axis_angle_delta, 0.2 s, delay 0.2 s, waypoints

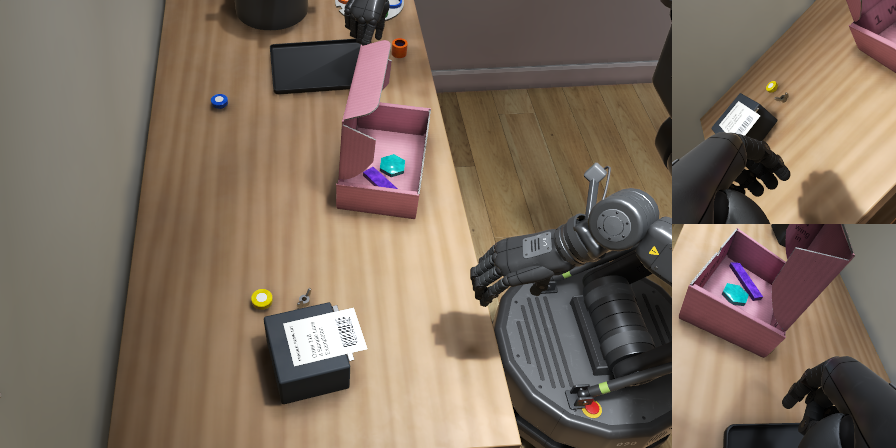R 570 -379 898, 0 1 -100, 47 88 1, 39, tips 15 10 124, 15 84 125, 6 43 74, -10 40 66, -22 39 60. L 432 278 945, 0 0 -100, -98 21 0, 60, tips 15 -9 124, 21 -84 125, 4 -84 125, -13 -85 122, -27 -87 109. Base. Camera 739 854 1836, -5 -62 -78, -100 7 0

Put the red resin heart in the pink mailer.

right position: 3.4 -3.0 -0.5; rotation: -0.09 -0.07 0.99 5.1; gripper: 3.9; thumb: -0.1 -0.1 0.0; index: 0.0 0.0 0.0; middle: 0.0 0.0 0.0; ring: 0.0 0.0 0.0; little: 0.0 0.0 0.0
left position: -0.1 0.1 0.0; rotation: 0.66 -0.75 -0.04 0.2; gripper: 6.1; thumb: 0.0 0.0 0.0; index: 0.0 0.0 0.0; middle: 0.0 0.0 0.0; ring: 0.0 0.0 0.0; little: 0.0 0.0 0.0
base: -0.1 -0.1 0.0
